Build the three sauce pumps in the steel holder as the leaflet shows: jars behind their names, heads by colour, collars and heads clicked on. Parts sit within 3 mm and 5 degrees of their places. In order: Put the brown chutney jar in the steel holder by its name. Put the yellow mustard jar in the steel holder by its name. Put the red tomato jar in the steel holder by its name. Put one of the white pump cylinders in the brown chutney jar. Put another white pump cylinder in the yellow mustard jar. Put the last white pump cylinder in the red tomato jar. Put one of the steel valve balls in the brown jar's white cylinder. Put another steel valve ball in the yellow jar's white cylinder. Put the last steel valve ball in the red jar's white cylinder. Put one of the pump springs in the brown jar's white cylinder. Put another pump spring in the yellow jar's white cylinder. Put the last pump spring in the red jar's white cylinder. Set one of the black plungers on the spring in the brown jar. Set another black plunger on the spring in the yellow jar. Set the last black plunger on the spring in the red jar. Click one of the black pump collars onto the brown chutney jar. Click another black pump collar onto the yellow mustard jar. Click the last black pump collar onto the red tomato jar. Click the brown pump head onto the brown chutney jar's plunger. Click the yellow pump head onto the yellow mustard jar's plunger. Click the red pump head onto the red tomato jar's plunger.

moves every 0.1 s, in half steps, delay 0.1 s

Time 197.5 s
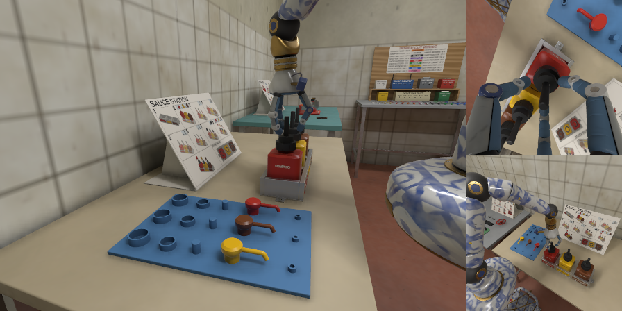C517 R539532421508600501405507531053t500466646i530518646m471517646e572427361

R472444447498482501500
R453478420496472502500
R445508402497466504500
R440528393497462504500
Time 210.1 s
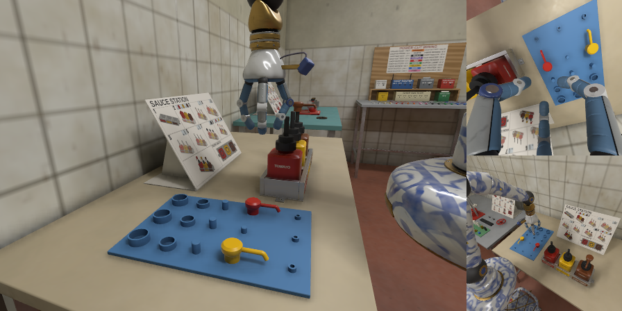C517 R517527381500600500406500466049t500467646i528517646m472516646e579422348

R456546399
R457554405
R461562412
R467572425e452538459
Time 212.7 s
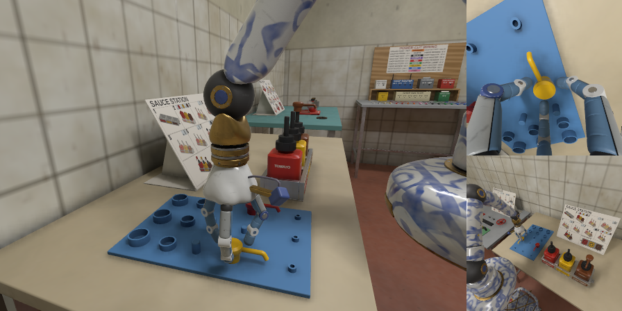C517 R501571344500600500406500465044t500470646i526515646m474515646e551445333

Rt500504500i496498500m504498500
Rt500504500i496498500
Rt500504500i496497500m504498500
Rt500501500i501500500m504498500
Rt500505498i493496497m507496497
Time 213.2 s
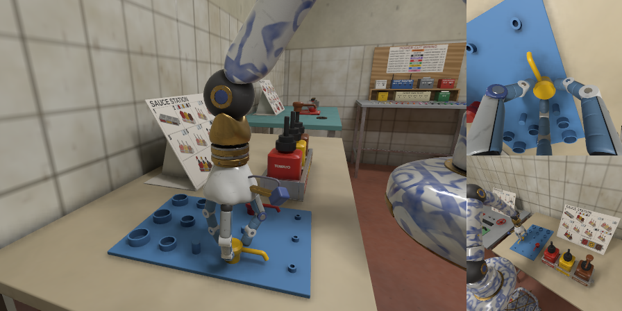C517 R501571344500600500406500465035t500475647i522513647m478513647e552445333

Rt500515494i480488490m519489490
Rt500519491i475486486m523486486
Rm522487487
Ri477487487
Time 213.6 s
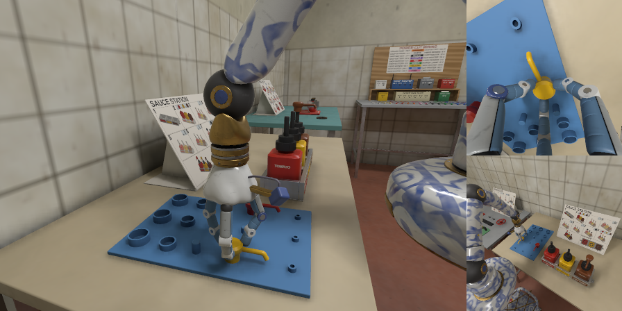C517 R501571344500600500406500465032t500476646i521512646m480511646e552445333

R500496500
R500490500
R500474500
R503456501
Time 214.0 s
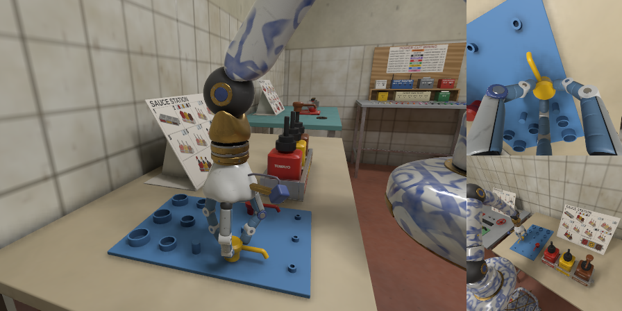C517 R501570344500600500406500465032t500476646i521512646m480512646e552444333

R505432511
R510414522
R518406538t500519491i476486486m524487486
R524410555t500521489i473484483m527485483
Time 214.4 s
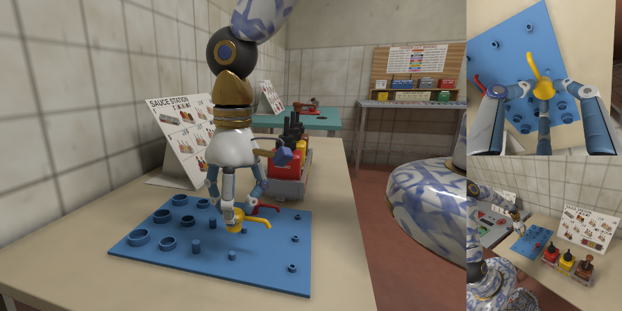C517 R502555347500600500406500465032t500476646i521512646m480512646e559437334

R531418570499502498500t500524488i470483480m529483481e551458529
R536426580t500525487i468482478m531482479e548464530
R539434588e545470534
R541440596
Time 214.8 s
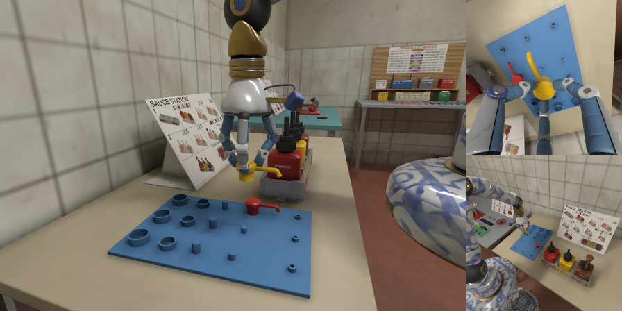C517 R509538362499600500406499466031t500477645i520512646m480512645e571427340

R543444599502502499500
R544448603
R547452608501502497500
R548456610
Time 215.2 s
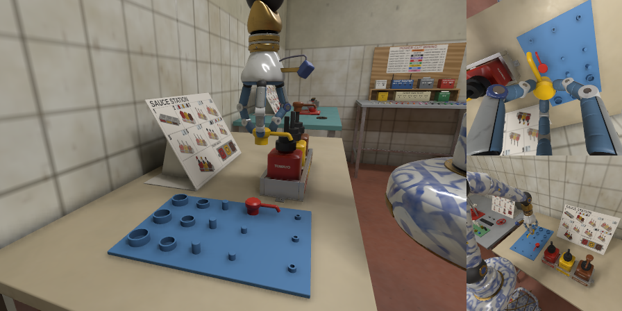C517 R518526383499600500406499467031t500477645i520512646m480512645e580422348

R549458612
R549460612500502500500
R548462610
R547464608502502499500t500522489i471483482m528484482
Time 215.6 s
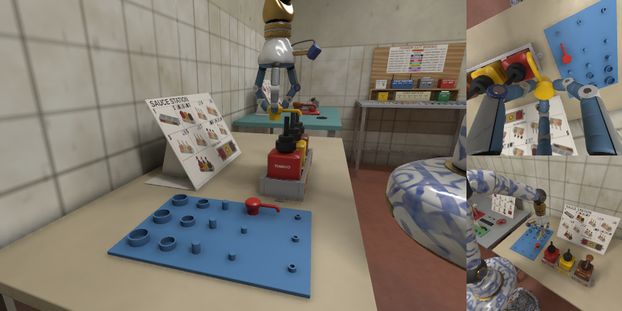C517 R529517406500600499405499468031t500477645i520512646m480512645e584421355

R547466608t500523488i470482480m530484480
R547466608502502499500t500524487i469482479m531483479e481514535
R546470606t500522489i471483482m528484482
R543474604502502499500t500523488i470483480m529483481
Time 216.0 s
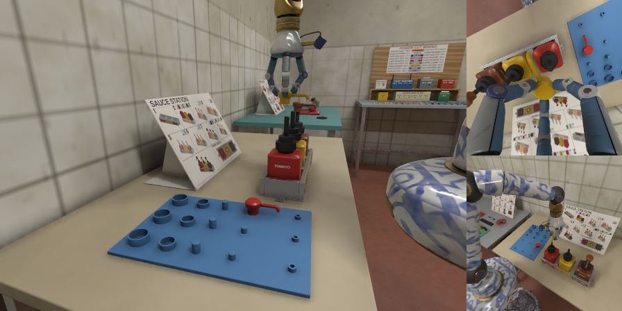C517 R539510429500600499405500469031t500477645i521512646m480512645e582423363

R542484597t500524487i469482478m531482479
R539496586502502499500
R524512555i469482479m531483479
R511524528
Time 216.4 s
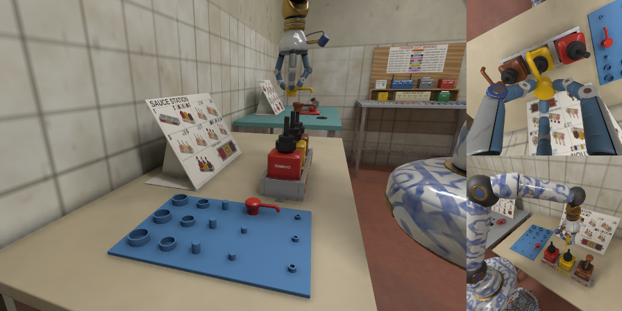C517 R547508448500600499405500470031t500477645i520512645m480512645e578427374

R502520508t500522489i471483482m528484482
R501508502t500516493i477487488m522488488
hold
Ri477487487
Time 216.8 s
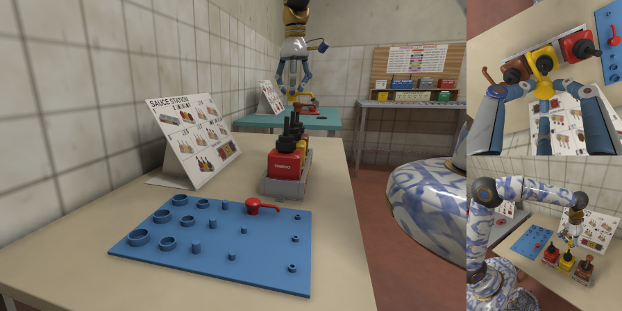C517 R548511451500600500405500470031t500477645i521512646m480512646e577429377

hold
hold
R503512496
R507526492497500499500
R507532492
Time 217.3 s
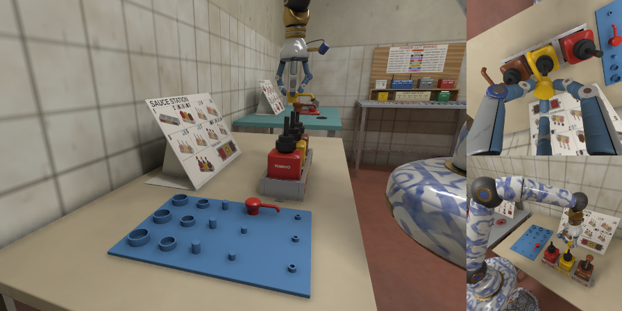C517 R548513450500600500405500470032t500476645i521512646m480512646e577429376

R504530498
R502528499
R502524499
R502520499
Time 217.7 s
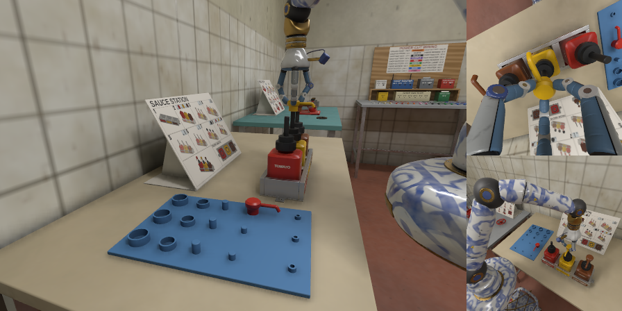C517 R549519449501600499405500470032t500476645i521512646m480512646e576430377

R502520499
R500524500t500520491i474485484m525486485
R500524500t500522489i471484482m528484482
R500522500t500525487i469482479m531483479
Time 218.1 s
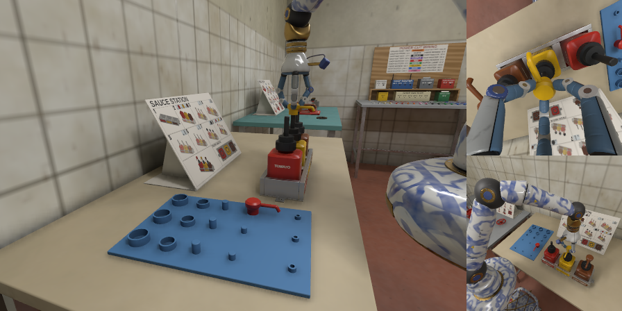C517 R549522449501600499405500470031t500476645i520512645m480512645e576430378

R500512500
R500500500
R500490500
R500488500
Rt500519491i475485485m525486486
